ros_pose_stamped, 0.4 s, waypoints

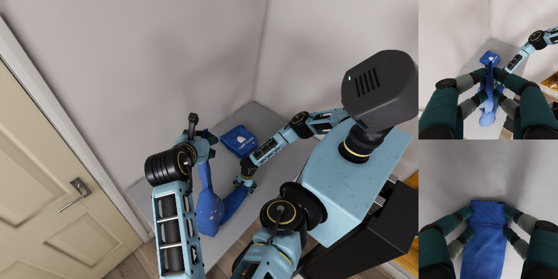R 366 -66 18, 0 0 -100, -98 -20 0, 46, tips 19 -31 131, 19 31 131, -19 31 131, -19 -31 131. L 362 213 661, 38 -73 -57, -89 -46 0, 0, tips 20 9 130, 19 -7 128, -19 -6 128, -19 10 131. Base. Camera 52 480 1146, 47 -44 -76, -70 -72 -2
right_pose: {position: {x: 0.3660, y: -0.0663, z: 0.0183}, orientation: {x: -0.774, y: 0.633, z: -0.002, w: 0.000}}
right_gripper: {position: 0.0459}
right_thumb: {thumb_x: 0.0187, thumb_y: -0.0313, thumb_z: 0.1307}
right_index: {index_x: 0.0186, index_y: 0.0308, index_z: 0.1308}
right_middle: {middle_x: -0.0186, middle_y: 0.0311, middle_z: 0.1312}
right_ring: {ring_x: -0.0186, ring_y: -0.0308, ring_z: 0.1307}
left_pose: {position: {x: 0.3616, y: 0.2133, z: 0.6610}, orientation: {x: 0.758, y: -0.458, z: 0.396, w: 0.241}}
left_gripper: {position: 0.0000}
left_thumb: {thumb_x: 0.0196, thumb_y: 0.0093, thumb_z: 0.1295}
left_index: {index_x: 0.0186, index_y: -0.0069, index_z: 0.1282}
left_middle: {middle_x: -0.0186, middle_y: -0.0063, middle_z: 0.1285}
left_ring: {ring_x: -0.0186, ring_y: 0.0103, ring_z: 0.1308}
base: {forward: 0.0000, left: 0.0000, turn_left: 0.000}

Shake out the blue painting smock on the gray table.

right_pose: {position: {x: 0.3658, y: -0.0659, z: 0.0127}, orientation: {x: -0.774, y: 0.633, z: -0.002, w: 0.000}}
right_gripper: {position: 0.0464}
right_thumb: {thumb_x: 0.0188, thumb_y: -0.0316, thumb_z: 0.1308}
right_index: {index_x: 0.0186, index_y: 0.0311, index_z: 0.1308}
right_middle: {middle_x: -0.0186, middle_y: 0.0310, middle_z: 0.1305}
right_ring: {ring_x: -0.0186, ring_y: -0.0311, ring_z: 0.1307}
left_pose: {position: {x: 0.3615, y: 0.2136, z: 0.6611}, orientation: {x: 0.758, y: -0.459, z: 0.396, w: 0.240}}
left_thumb: {thumb_x: 0.0186, thumb_y: -0.0088, thumb_z: 0.1196}
left_index: {index_x: 0.0186, index_y: 0.0186, index_z: 0.1123}
left_middle: {middle_x: -0.0186, middle_y: 0.0184, middle_z: 0.1129}
left_ring: {ring_x: -0.0186, ring_y: -0.0203, ring_z: 0.1115}
